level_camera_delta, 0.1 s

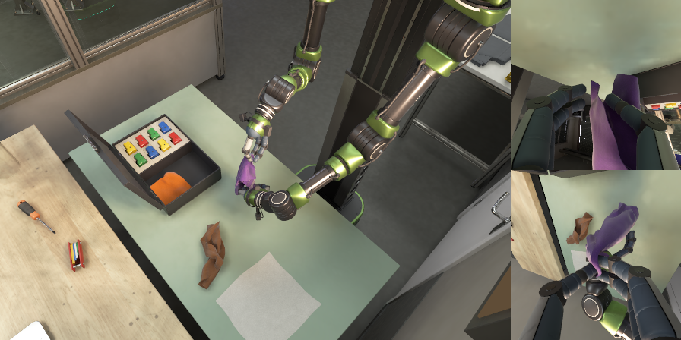R 15 908 652, -17 90 -41, 64 41 65, 0, tips 0 -6 144, 12 7 145, -12 7 145. L 25 1114 653, -10 71 70, -100 -7 -7, 27, tips 0 22 145, 12 -22 146, -12 -22 146. Base. Camera 2084, 2 83 55, 100 -3 0

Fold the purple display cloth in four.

R500500500t500501500i500498499m500500500 L500500500500500500494t500497501i500504500m500503500 B500500500
